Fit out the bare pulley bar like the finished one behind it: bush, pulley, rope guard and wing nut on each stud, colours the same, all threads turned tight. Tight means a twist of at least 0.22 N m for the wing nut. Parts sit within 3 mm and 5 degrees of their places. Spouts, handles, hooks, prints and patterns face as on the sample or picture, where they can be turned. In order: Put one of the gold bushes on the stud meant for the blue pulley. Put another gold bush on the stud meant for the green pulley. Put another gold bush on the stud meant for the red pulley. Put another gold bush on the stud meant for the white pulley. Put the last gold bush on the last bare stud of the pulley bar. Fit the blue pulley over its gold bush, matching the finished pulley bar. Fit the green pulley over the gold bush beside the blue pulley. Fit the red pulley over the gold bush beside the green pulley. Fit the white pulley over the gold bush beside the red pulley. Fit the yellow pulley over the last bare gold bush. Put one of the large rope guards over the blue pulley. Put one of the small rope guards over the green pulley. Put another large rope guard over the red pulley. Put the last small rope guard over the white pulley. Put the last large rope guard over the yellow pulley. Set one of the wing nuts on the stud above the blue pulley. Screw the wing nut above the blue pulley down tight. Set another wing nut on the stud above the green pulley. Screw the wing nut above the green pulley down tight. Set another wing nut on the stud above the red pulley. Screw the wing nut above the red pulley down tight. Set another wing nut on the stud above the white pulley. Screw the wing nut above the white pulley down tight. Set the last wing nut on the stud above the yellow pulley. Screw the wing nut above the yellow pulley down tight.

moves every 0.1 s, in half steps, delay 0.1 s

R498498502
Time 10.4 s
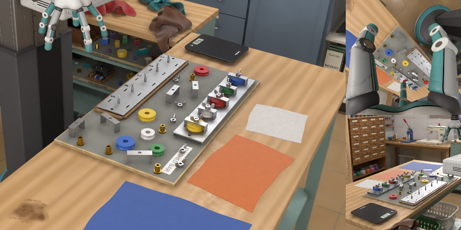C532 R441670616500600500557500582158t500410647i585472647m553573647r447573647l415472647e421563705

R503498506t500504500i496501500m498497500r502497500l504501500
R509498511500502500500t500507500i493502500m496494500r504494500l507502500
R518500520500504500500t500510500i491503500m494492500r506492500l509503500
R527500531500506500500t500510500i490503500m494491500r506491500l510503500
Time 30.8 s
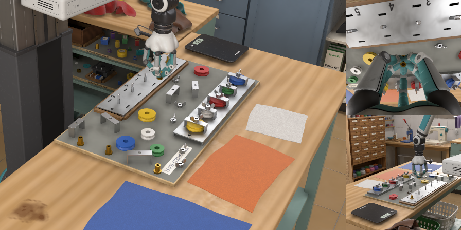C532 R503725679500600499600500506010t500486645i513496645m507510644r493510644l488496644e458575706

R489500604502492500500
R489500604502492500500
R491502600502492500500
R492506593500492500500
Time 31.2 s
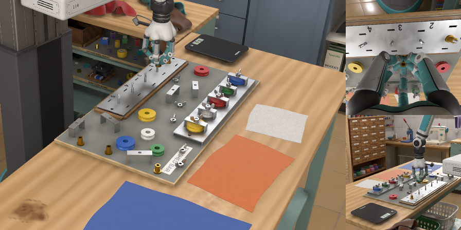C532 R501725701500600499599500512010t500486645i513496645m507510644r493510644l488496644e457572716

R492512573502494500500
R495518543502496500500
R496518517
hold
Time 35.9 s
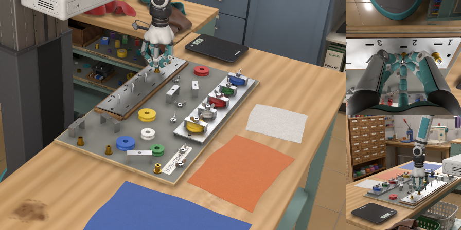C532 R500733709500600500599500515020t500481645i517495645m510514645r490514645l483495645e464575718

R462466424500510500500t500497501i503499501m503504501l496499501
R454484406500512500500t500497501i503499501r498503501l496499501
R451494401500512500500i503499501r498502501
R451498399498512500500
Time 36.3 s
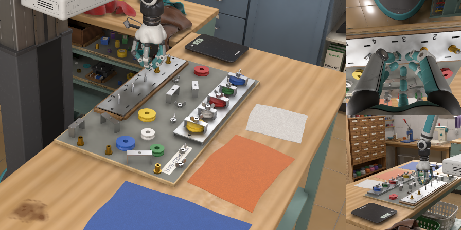C532 R491728691500600501600500507028t500478646i520494646m513518646r487517646l479494646e455572710

R451500399498512500500
R449500399498512500500
R449498399500512500500r500501500
R449498397498512500500
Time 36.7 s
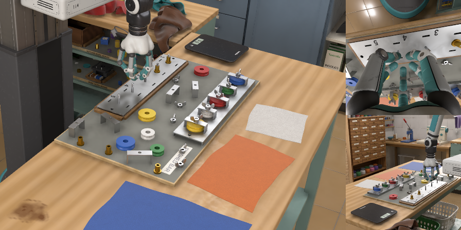C532 R481728670501600501600499498029t500478646i521493646m513518646r487518647l479493646e449573699

R449500399498512502500
R451500399498512502500
R451500399498512500500
R451500399498512500500
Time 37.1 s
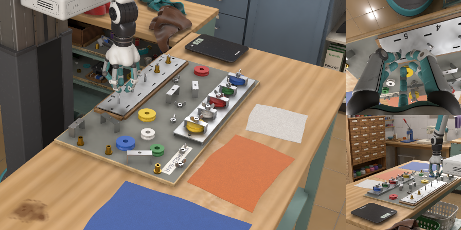C532 R471728648501600500599500489029t500478646i521493646m513518646r487519647l479493646e444576688

R451498399498512500500
R451498401500512502500
R449498401500512502500
R451498401498512500500
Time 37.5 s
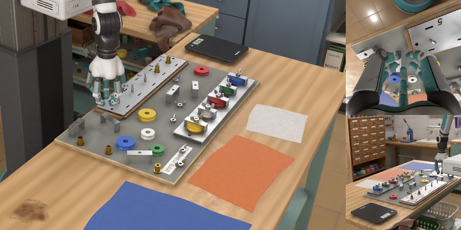C532 R461728626500600501598500480029t500478646i521493646m513518646r487519647l479493646e438581678

R451500401498512500500
R451502403498512500500
R454506408498512500500
R461514420498510500500
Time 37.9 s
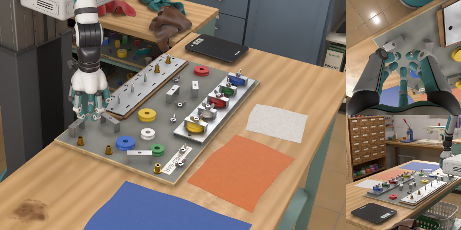C532 R451729605500600500596500471029t500478646i521493646m513518646r487519647l479493646e433588668

R474524446498508500500
R487526475
R496516496
R498504502
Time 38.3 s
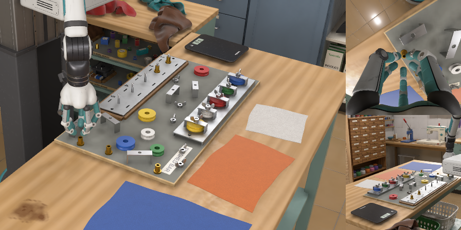C532 R447734597500600500595500468029t500478646i521493646m513518646r487519647l479493646e431594663

hold
R500498502
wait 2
R500498504
hold
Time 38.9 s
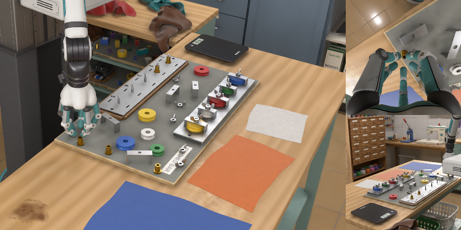C532 R447734597500600500595500468029t500478646i521493646m513518646r487519647l479493646e431594663

R500498504
hold
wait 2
R500506504t500502500i498501500m499498500r502498500l502500500
R502518504t500503499i496501498m498497498r503496498l504501498
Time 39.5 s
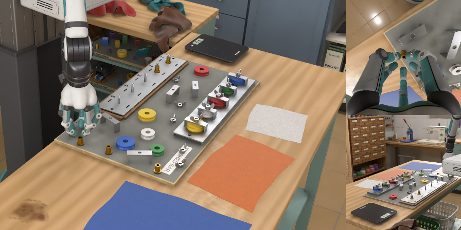C532 R447734598500600500595500468029t500478646i521493646m513518646r487519647l479493646e432594662

R500530504t500500501i499500500m500500501r501499500l501500500
R500534502t500501500i499500500m499499500r501498500l501501500
R498528502t500504498i494502497m496495497r504495497l506502497
R500518502t500501500i501500500m500501500r499500500l499500500
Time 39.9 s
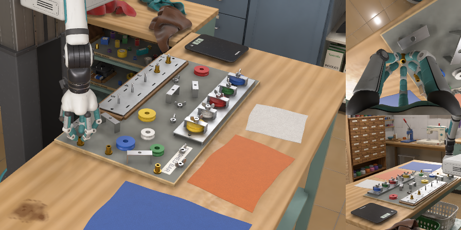C532 R448741598500600500595500468025t500479646i519494646m512517646r488516646l481494646e432599660

R498508502t500503499i496501498m498497498r502496498l504501498
Rt500498501i503499502m502502502r498502502l497499502
Rt500501500i499500500m500499500r501499500l501500500
Rt500504498i495502498m497495498r504496497l505501498
